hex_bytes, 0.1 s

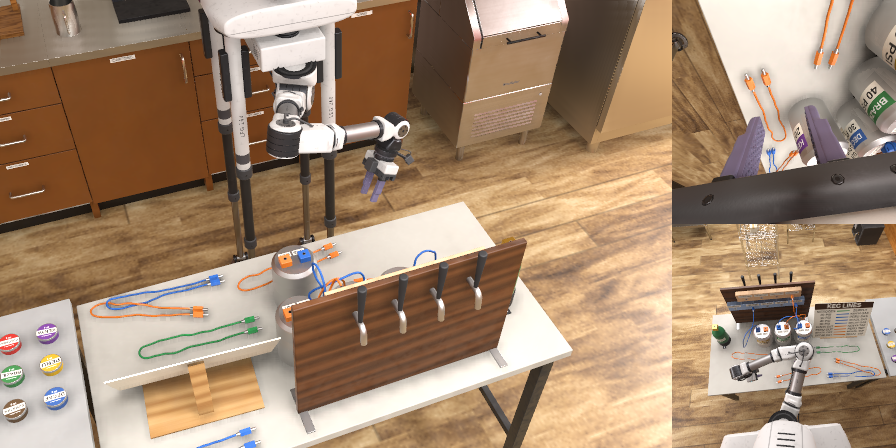R 116 1479 1600, -31 89 -33, 51 -14 -85, 42. Base. Camera 2450, 1 71 71, 100 -1 0

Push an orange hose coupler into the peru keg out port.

80D7D296D8237537879DA800800800
